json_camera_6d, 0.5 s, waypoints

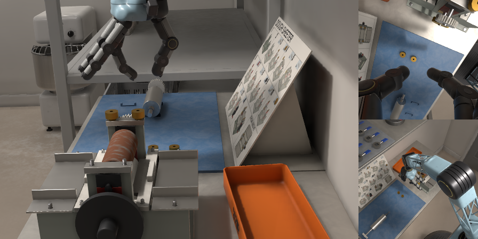R -74 -109 1092, 5 93 35, -95 15 -26, 31, tips 0 -28 176, 30 124 158, 0 26 178, -30 122 159. Camera 503, -4 -94 -35
{"arm": {"position": [-0.074, -0.109, 1.092], "rotation": [0.297, 0.322, -0.899, -0.953, 0.153, -0.260], "gripper": 0.031, "thumb": [0.000, -0.028, 0.176], "index": [0.030, 0.124, 0.158], "middle": [0.000, 0.026, 0.178], "ring": [-0.030, 0.122, 0.159]}}

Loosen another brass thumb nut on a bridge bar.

{"arm": {"position": [-0.080, -0.075, 0.972], "rotation": [-0.471, 0.330, -0.818, -0.881, -0.127, 0.456], "gripper": 0.032, "thumb": [0.000, -0.029, 0.176], "index": [0.030, 0.126, 0.156], "middle": [0.000, 0.027, 0.178], "ring": [-0.030, 0.126, 0.156]}}
